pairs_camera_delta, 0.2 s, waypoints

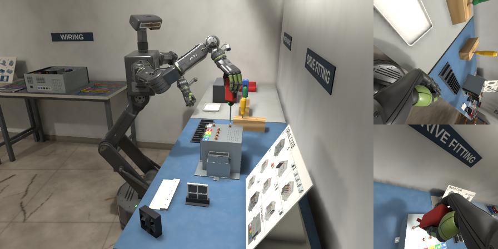R 209 -165 1308, 4 92 38, 74 23 -64, 36, tips 15 19 125, 21 69 125, 4 70 125, -12 64 121, -28 65 109. L 31 -161 1948, -6 33 -94, -55 -80 -24, 0, tips 15 -44 124, 21 -54 126, 4 -51 125, -13 -51 121, -28 -53 109. Base. Camera 676, -3 -93 -37

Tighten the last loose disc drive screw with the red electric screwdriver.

R: position x=+0 y=+14 z=+7 rotation rx=+0.0 ry=-0.4 rz=+0.0 grip=-15 thumb thumb_x=+0 thumb_y=+42 thumb_z=-16 index index_x=+0 index_y=-24 index_z=-9 middle middle_x=-1 middle_y=-16 middle_z=-6 ring ring_x=+0 ring_y=-4 ring_z=-1 little little_x=+0 little_y=+0 little_z=+0 | L: position x=+0 y=+0 z=+0 rotation rx=+0.5 ry=+0.0 rz=+0.2 thumb thumb_x=-1 thumb_y=-3 thumb_z=-1 index index_x=+0 index_y=+3 index_z=-1 middle middle_x=+0 middle_y=+1 middle_z=+0 ring ring_x=+0 ring_y=+0 ring_z=+0 little little_x=+0 little_y=+0 little_z=+0 | base forward=+0 left=+0 turn_left=+0.0
